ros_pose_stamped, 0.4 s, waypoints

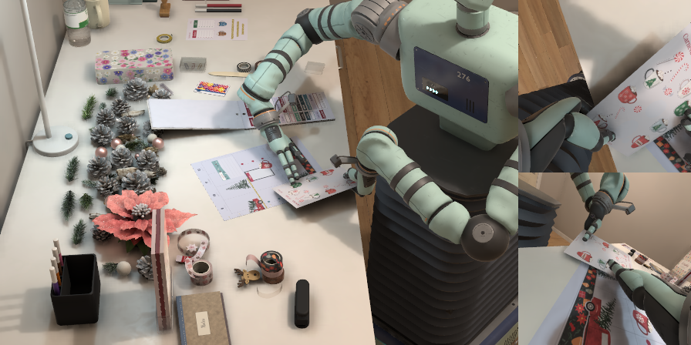R 319 -282 -18, -14 33 -93, 60 78 19, 24, tips 47 87 62, 22 120 82, 9 128 86. L 292 -129 27, -29 -83 -47, 3 -50 86, 0, tips 13 -35 103, 18 -40 105, 2 -43 104. Camera 1504 784 1300, -55 -54 -64, -70 71 0
right_pose: {position: {x: 0.3186, y: -0.2822, z: -0.0179}, orientation: {x: -0.305, y: -0.935, z: -0.138, w: 0.119}}
right_gripper: {position: 0.0241}
right_thumb: {thumb_x: 0.0471, thumb_y: 0.0872, thumb_z: 0.0624}
right_index: {index_x: 0.0222, index_y: 0.1202, index_z: 0.0821}
right_middle: {middle_x: 0.0088, middle_y: 0.1277, middle_z: 0.0861}
left_pose: {position: {x: 0.2923, y: -0.1292, z: 0.0274}, orientation: {x: 0.856, y: -0.058, z: -0.135, w: 0.496}}
left_gripper: {position: 0.0000}
left_thumb: {thumb_x: 0.0129, thumb_y: -0.0348, thumb_z: 0.1031}
left_index: {index_x: 0.0178, index_y: -0.0400, index_z: 0.1047}
left_middle: {middle_x: 0.0022, middle_y: -0.0429, middle_z: 0.1044}

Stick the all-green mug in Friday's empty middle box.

right_pose: {position: {x: 0.3229, y: -0.2894, z: -0.0225}, orientation: {x: -0.309, y: -0.934, z: -0.127, w: 0.124}}
right_gripper: {position: 0.0091}
right_thumb: {thumb_x: 0.0471, thumb_y: 0.0876, thumb_z: 0.0625}
right_index: {index_x: 0.0224, index_y: 0.1220, index_z: 0.0797}
right_middle: {middle_x: 0.0036, middle_y: 0.1171, middle_z: 0.0959}
left_pose: {position: {x: 0.2925, y: -0.1291, z: 0.0277}, orientation: {x: 0.856, y: -0.058, z: -0.137, w: 0.495}}
left_thumb: {thumb_x: 0.0220, thumb_y: -0.0680, thumb_z: 0.0811}
left_index: {index_x: 0.0141, index_y: -0.0141, index_z: 0.0878}
left_middle: {middle_x: 0.0043, middle_y: -0.0299, middle_z: 0.0962}
